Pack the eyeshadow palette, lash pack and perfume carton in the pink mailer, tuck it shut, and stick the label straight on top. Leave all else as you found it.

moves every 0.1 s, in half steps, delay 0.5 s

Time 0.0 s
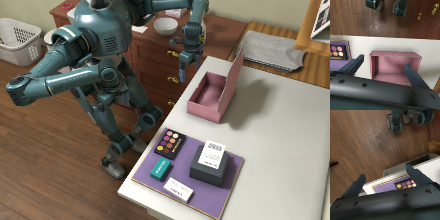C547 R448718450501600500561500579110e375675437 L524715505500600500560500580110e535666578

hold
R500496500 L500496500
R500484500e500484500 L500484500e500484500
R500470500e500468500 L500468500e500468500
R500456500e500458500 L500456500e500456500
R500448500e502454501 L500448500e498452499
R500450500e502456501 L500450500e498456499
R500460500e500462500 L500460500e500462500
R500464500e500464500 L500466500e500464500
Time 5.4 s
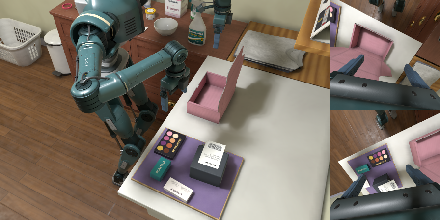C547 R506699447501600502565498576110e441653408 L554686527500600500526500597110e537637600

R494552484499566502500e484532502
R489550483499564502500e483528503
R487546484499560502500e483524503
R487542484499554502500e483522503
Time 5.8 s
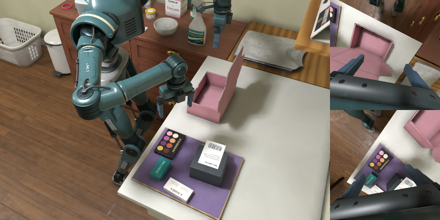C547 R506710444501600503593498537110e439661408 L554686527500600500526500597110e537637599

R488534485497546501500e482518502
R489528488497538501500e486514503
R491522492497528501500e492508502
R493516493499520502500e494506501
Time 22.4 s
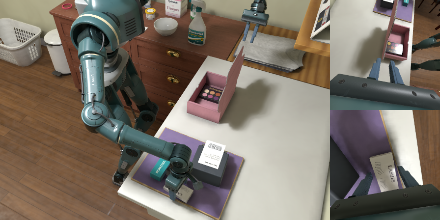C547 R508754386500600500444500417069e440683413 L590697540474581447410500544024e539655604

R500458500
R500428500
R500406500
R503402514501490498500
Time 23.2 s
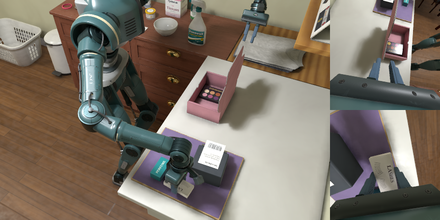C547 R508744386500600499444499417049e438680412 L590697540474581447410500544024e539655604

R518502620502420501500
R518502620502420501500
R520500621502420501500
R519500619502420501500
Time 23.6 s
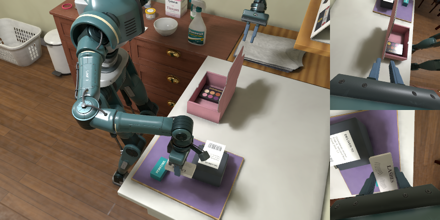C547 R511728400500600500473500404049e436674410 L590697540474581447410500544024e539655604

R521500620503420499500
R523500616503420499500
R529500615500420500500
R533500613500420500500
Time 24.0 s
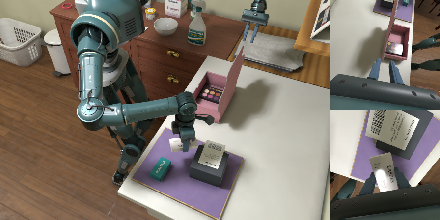C547 R514728422500600500524500403049e439677411 L590697540474581447410500544024e539655604

R538500609503420499500
R544500607503420499500
R548500604500422500500
R552500602500420500500
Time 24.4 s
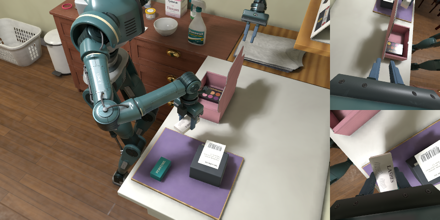C547 R519728447500600500575500434049e449682414 L590697539474581447410500544024e539655604

R556500600501420498500
R560500598501420498500
R563500597501420498500
R563500597502420501500
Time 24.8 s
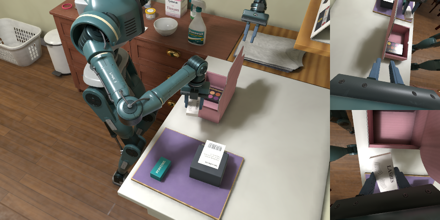C547 R527728471500600500599500487049e467687423 L590697539474581447410500544024e539655604

R564500595500422500500
R557498584501430498500
R542498564501446498500
R525500538501466498500
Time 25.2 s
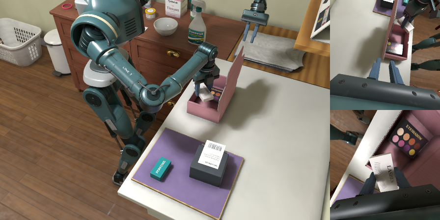C547 R540728492500600500590500544049e485686438 L590697539474581447410500544024e539655604

R512500515
hold
hold
hold
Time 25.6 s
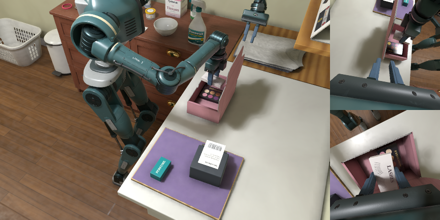C547 R552728510500600500554501584049e498681456 L590697540474581447410500544024e539655604

R503522499
R507546497
R506564499
R503570499
R503572499e488536514
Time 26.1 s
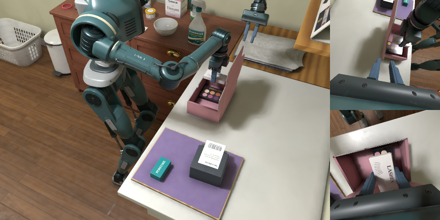C547 R554728514500600500546500589049e501680461 L590697539474581447410500544024e539655604

R504568498
R504554498
R501538498
R501520498
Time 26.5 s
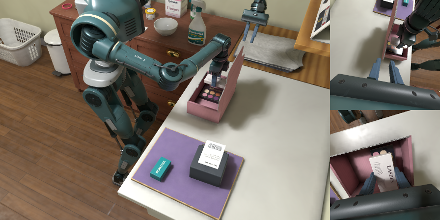C547 R555736514500600500546500589049e500683462 L590697540474581447410500544024e539655604

hold
hold
R500502500
R500502500500500500513
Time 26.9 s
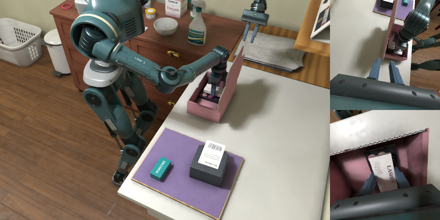C547 R556750513500600500546500589049e499689465 L590697540474581447410500544024e539655604

hold
hold
hold
R500496500
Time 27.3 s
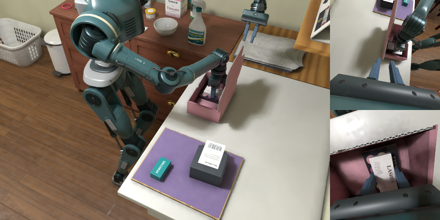C547 R556753513500600500546500589049e498690466 L590697540474581447410500544024e539655604

R500472500
R501444498
R501420498
R496412492500504500500
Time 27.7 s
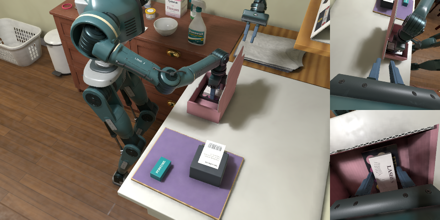C547 R556753513500600500546500589062e498690466 L590697540474581447410500544024e539655604

R478428461502518501500
R456456425501532503500
R442480403499542502500e448512405
R436494397499546502500e433518405
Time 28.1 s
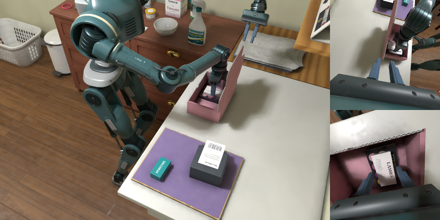C547 R556745513501600500546500589062e499688464 L590697540474581447410500544024e539655604

R434500393499548502500
R433498391499548502500
R433500391500548500500
R435500392502546501500
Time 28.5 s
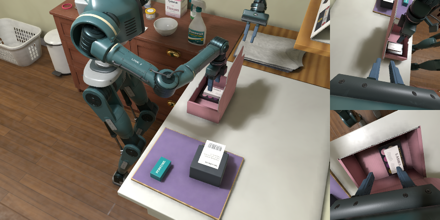C547 R550732502500600500559499580062e497683453 L590697540474581447410500544024e539655604

R436500395501546503500
R436498395499546502500
R435498392499548502500
R437498393499548502500
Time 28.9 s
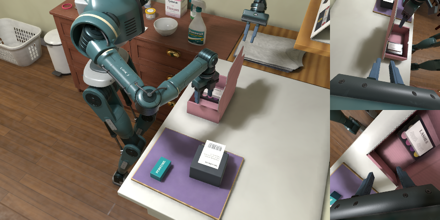C547 R536731480500600500583500555062e481685434 L590697540474581447410500544024e539655604

R434498393499548502500
R434498393500546500500
R436498395500546500500
R437498393500546500500
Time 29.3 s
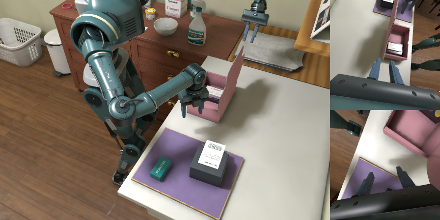C547 R522731457500600500597500524062e461682419 L590697540474581447410500544024e539655604

R437498396499546502500
R441498401499544502500
R452498420499536502500
R466498443500524500500
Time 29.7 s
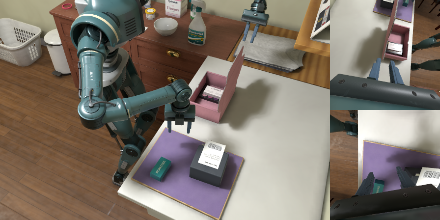C547 R508730434500600501599500489062e439674410 L590697540474581447410500544024e539655604

R481500471500512500500
hold
hold
hold
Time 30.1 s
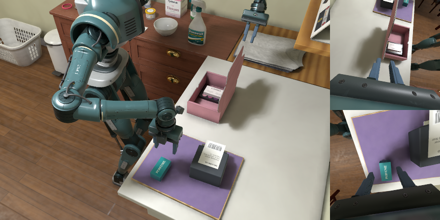C547 R495730413500600501590500457062e423664409 L590697540474581447410500544024e539655604

hold
R500524500498500499505
R500550500
R498570499
R498574499
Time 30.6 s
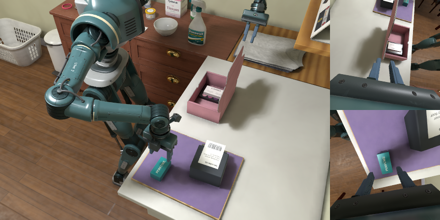C547 R492730408500600501586500450062e418660409 L590697540474581447410500544024e539655604

R498568499
R500556500
R500548500
R500542500
R500524500
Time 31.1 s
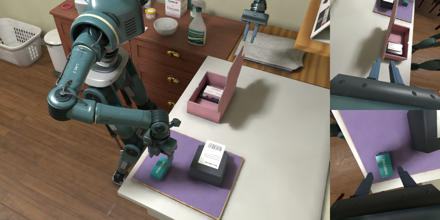C547 R492739408500600500586500450067e420663409 L590697540474581447410500544024e539655604

R500508500
hold
hold
R500500500500502500474
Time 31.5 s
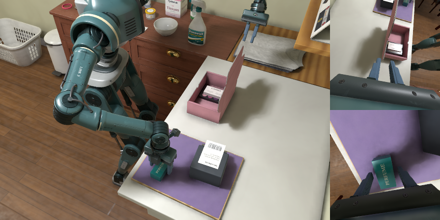C547 R492752407500600500586500450067e422668409 L590697540474581447410500544024e539655604

hold
hold
hold
hold
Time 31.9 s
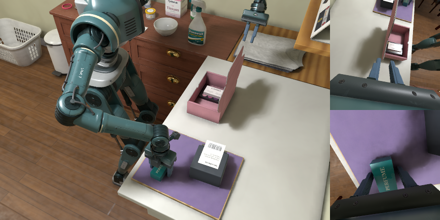C547 R492755407500600500586500450067e423669409 L590697540474581447410500544024e539655604

hold
R500484500
R500454500
R503422499500498500500
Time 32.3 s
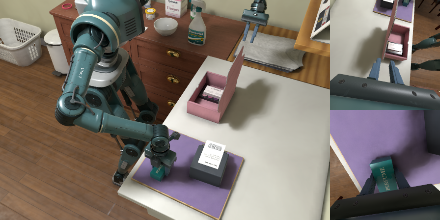C547 R492755407500600500586500449045e423669409 L590697540474581447410500544024e539655604

R502402504
R514402522500488500500
R533418551500472500500
R554446582499456502500
R565478601501446503500
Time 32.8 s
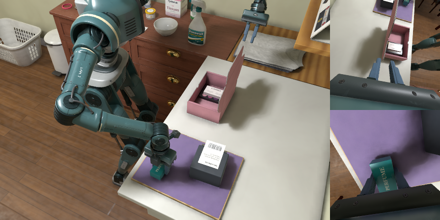C547 R492751407500600500586500449045e422667409 L590697539474581447410500544024e539655604

R569496609502440501500e585552506
R570500612501438498500e594548514
R570500612501438498500e600546523
R570502614500438500500e606544532
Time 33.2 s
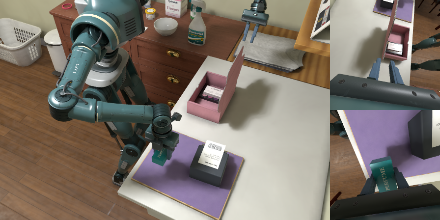C547 R495731413501600500591499458045e421663409 L590697539474581447410500544024e539655604

R570502612500440500500
R570500612501440498500
R569498609503440499500
R570500612502440501500
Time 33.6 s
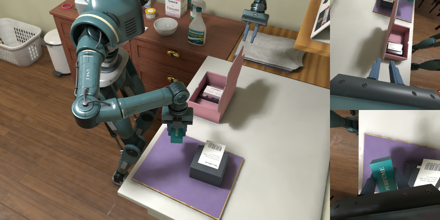C547 R509728435500600500600500499045e438674410 L590697539474581447410500544024e539655604

R570500612500440500500
R568500608501442498500
R558498594501448498500
R545498573501460498500
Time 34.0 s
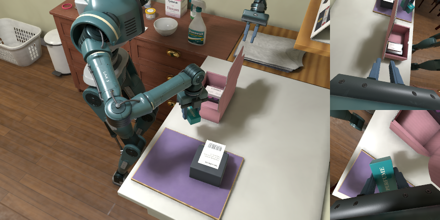C547 R524729458500600500590500543045e461682418 L590698540474581447410500544024e539655604

R528500545501476498500
R512500518
hold
R500498500500500500500
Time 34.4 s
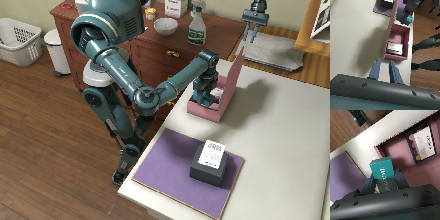C547 R541729484499600500559500581045e486683437 L590697540474581447410500544024e539655604

hold
R500500500
R501514498
R502538497
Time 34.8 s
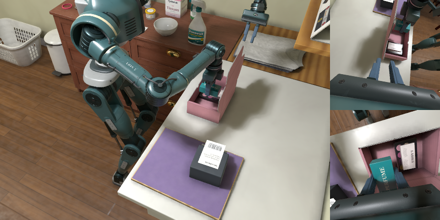C547 R546729493500600500546500589045e490683442 L590697540474581447410500544024e539655604

R503562499
R500576500
R500580500
R501580498
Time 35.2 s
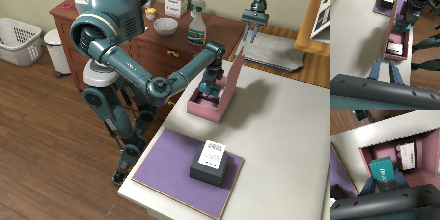C547 R546729493500600500546500589045e490682442 L590697540474581447410500544024e539655604

R504570498
R504554498
R501536498
hold
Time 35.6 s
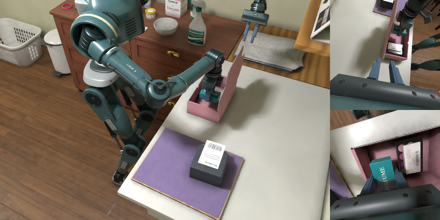C547 R546740492500600500546500589045e489687444 L590697540474581447410500544024e539655604

R500502500
hold
hold
R500502500500500500512
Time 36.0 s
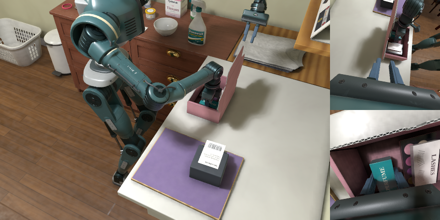C547 R547755492500600500546500589045e488692446 L590697540474581447410500544024e539655604

hold
hold
hold
R500488500
R500462500e503492495
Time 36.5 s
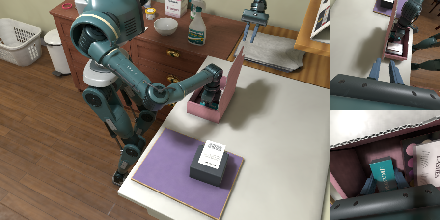C547 R547757492500600500546500589045e487693446 L590697540474581447410500544024e539655604

R503434499e506482492
R502416501
R498406496502504501500
R492406490505514503500
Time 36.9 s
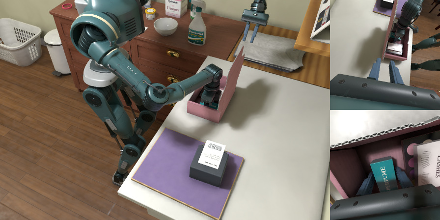C547 R547757492500600500546500589057e487693446 L590697540474581447410500544024e539655604

R487414479511526505500
R479432469517540507500
R474444463520548506500
R475450462522552507500
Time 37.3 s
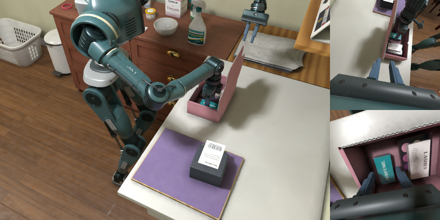C547 R547745492500600500546500589057e488689444 L590697540474581447410500544024e539655604

R477452463522552507500
R479454462523550508500
R482454462523550508500
R489454459522552507500
